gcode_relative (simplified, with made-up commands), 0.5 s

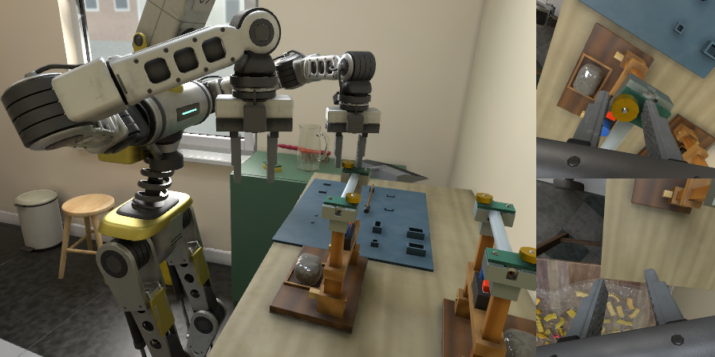R 401 -331 333, 1 0 -100, 94 35 1, 41. L 522 -25 274, 0 -1 -100, 97 25 0, 36. Base. Camera 583 -865 532, -27 90 -34, 96 29 2

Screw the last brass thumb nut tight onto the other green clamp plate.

T2 G91 G1 X-0.2 Y-0.3 Z-0.4 A0.2 B0.0 C-33.5 S0.0
